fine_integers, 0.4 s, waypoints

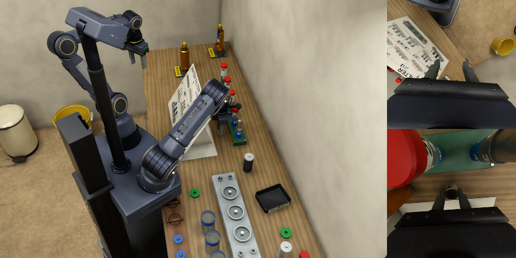R 527 2 47, 0 0 -100, -42 -91 0, 31. L 265 302 393, 0 0 -100, -35 94 0, 56. Base. Camera -315 -980 1416, 39 56 -73, 81 -58 -2
52655,244,4665,30651,-6827,64,3134,26504,30222,39308,5606,-30897,51,5596,0,0,0

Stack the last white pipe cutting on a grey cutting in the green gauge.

54435,-2191,15481,28457,-13295,-55,31,26412,30226,39354,5607,-30907,53,5596,-1,-3,-3
